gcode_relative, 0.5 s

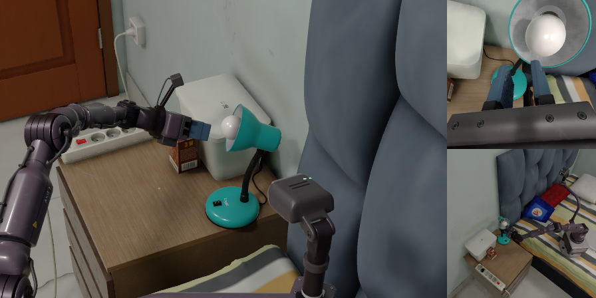R 635 -93 214, 52 -74 -42, -60 -67 44, 27. Camera -603 -583 1260, 73 26 -64, 34 -94 2

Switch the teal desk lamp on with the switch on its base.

G91 G1 X-6.8 Y-9.4 Z-84.5 A-1.2 B35.1 C30.9 S6.9
